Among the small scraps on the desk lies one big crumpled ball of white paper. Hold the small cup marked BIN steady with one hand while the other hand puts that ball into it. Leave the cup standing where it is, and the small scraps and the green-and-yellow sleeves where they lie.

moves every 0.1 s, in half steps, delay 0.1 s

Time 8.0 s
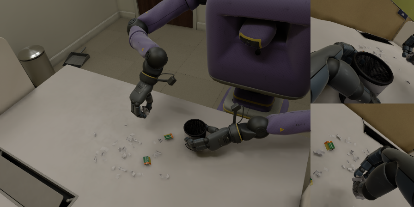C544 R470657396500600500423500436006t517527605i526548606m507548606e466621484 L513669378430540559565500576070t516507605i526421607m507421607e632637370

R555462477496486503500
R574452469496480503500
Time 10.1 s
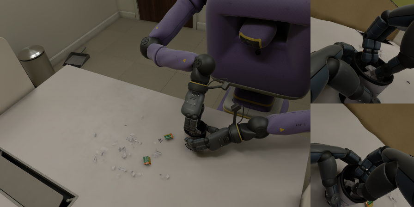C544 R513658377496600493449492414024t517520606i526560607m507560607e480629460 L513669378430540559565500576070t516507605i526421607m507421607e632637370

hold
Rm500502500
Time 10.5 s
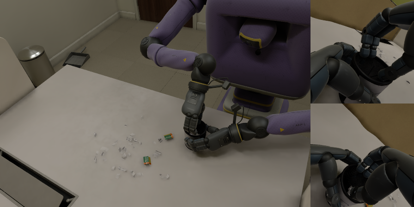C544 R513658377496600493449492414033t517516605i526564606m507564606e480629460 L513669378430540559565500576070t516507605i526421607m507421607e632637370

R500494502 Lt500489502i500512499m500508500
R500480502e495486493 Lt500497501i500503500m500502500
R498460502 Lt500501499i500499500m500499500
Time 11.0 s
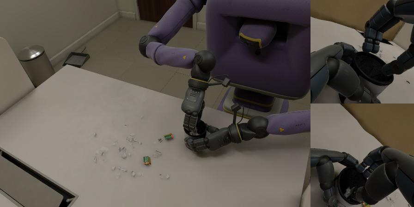C544 R513652378496600493449492414033t517516605i526564607m507564607e478625459 L513669378430540559565500576074t516509605i526420607m507420607e632637370

R470420536 Lt501515492i500476493m500477494
R453430552500500502500 L505496503t498519488i500473488m500469485
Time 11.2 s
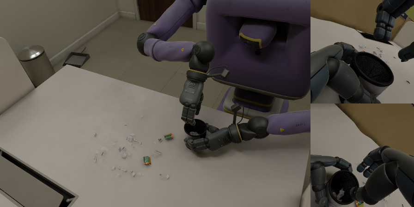C544 R512645379496600493449492414033t517516605i526564607m507564607e477623459 L513669378430540559565500576078t516511604i526418607m507418607e632637370

R443446564e455466564 L513492504t499515490
R440458571e456468578 L527488501t500508493i500486490m500486490
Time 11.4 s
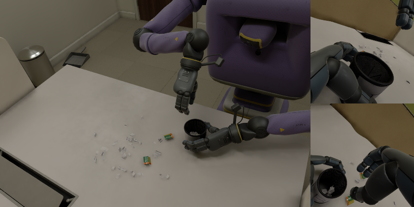C544 R505636386495600493449491414033t517516605i526564607m507564607e470618467 L514669378430540559565500576083t516525596i526396599m507396599e633637370

R442464570e461472581 L545480499t501503496
R447468563 L557472501t501502498
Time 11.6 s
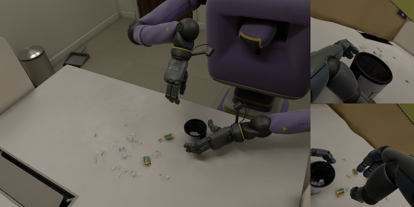C544 R498632394495600493449491414033t517516605i526564607m507564607e465615476 L517667378430540559565500576083t516529592i526389593m507389593e638637369

R460474546 L564464502t501501498e561480480
R474482532 L565458502e561472480
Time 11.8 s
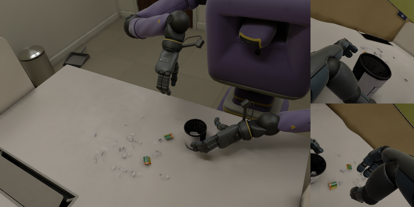C544 R492629401496600493449492414033t517516605i526564607m507564607e463612483 L524664378430540559565500576083t517530591i526387592m507387592e645635368

R489490514 L561456500e558472485
L553460500
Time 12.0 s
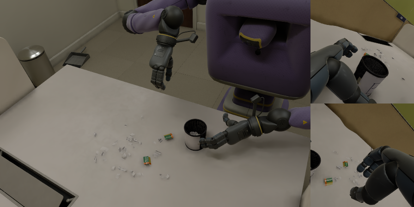C544 R490628403496600493449492414033t517516605i526564607m507564607e462611486 L531660378430540559565500576083t517530590i526387592m507387592e652632366

L539466501
L527476501
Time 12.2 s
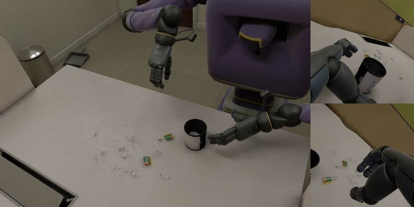C544 R490628403496600493449492414033t517516605i526564607m507564607e462611486 L535657378430540559565500576083t517531590i526387592m507387592e655631366

R500496502 L513488502
hold
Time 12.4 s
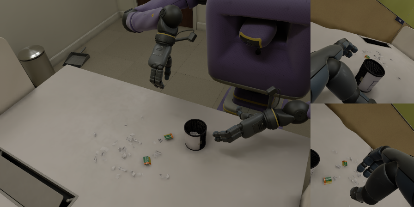C544 R490628403496600493449492414033t517516605i526564607m507564607e462611486 L538654378430540559565500576083t517531590i526387592m507387592e658630365

hold
R502498502
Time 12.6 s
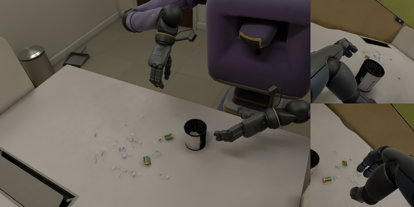C544 R490628403496600493449492414033t517516605i526564607m507564607e462611486 L538654378430540559565500576083t517531590i526387592m507387592e658629365

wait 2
R502500502
hold
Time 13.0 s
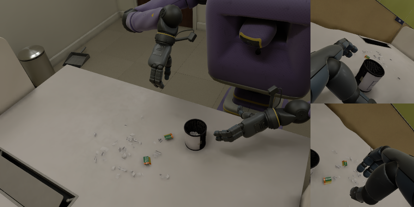C544 R490628403496600493449492414033t517516605i526564607m507564607e462611486 L538654378430540559565500576083t517531590i526387592m507387592e658629365

R502498502
hold
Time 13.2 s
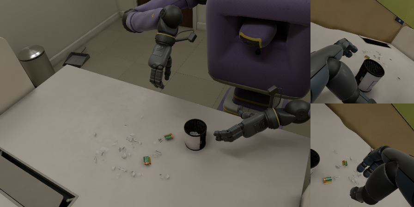C544 R490628403496600493449492414033t517516605i526564607m507564607e462611486 L538654378430540559565500576083t517531590i526387592m507387592e658629365

hold
hold
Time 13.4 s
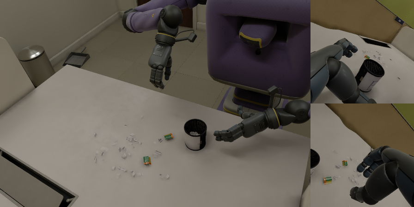C544 R490628403496600493449492414033t517516605i526564607m507564607e462611486 L538654378430540559565500576083t517531590i526387592m507387592e658629365

hold
hold
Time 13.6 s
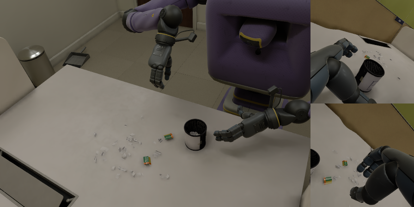C544 R490628403496600493449492414033t517516605i526564607m507564607e462611486 L538654378430540559565500576083t517531590i526387592m507387592e658629365

hold
hold
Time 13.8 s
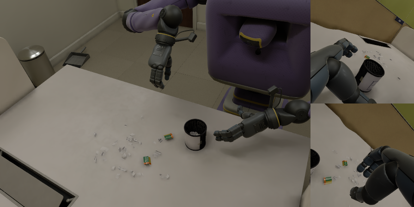C544 R490628403496600493449492414033t517516605i526564607m507564607e462611486 L538654378430540559565500576083t517531590i526387592m507387592e658629365

done
